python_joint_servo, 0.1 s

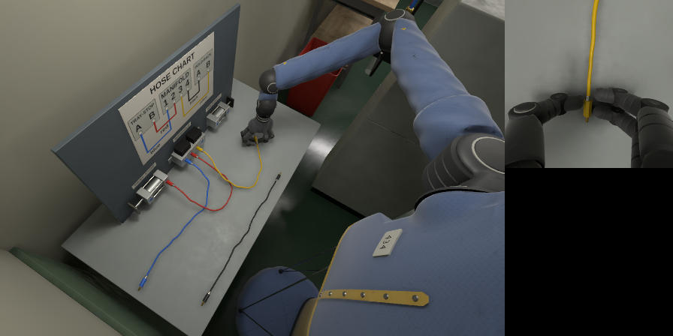R joints 81 67 -114 106 -60 -12 86, 597 -498 2, 0 1 -100, 75 66 1, 15, tips 0 -19 158, 15 17 160, -15 18 159. Torso joints 878. Base. Camera 383 207 1011, 13 -49 -86, -86 -49 15
arm.servo_j([1.413, 1.170, -1.985, 1.858, -1.038, -0.210, 1.496])
arm.gripper.move(0.015)
arm.move_thumb(0.000, -0.019, 0.158)
arm.move_index(0.015, 0.017, 0.160)
arm.move_middle(-0.015, 0.018, 0.159)
torso.move(0.878)
base.move(0.000, 0.000, 0.000)

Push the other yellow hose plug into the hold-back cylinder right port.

arm.servo_j([1.411, 1.170, -1.986, 1.856, -1.035, -0.211, 1.495])
arm.gripper.move(0.009)
arm.move_thumb(0.000, -0.017, 0.159)
arm.move_index(0.015, 0.013, 0.161)
arm.move_middle(-0.015, 0.014, 0.160)
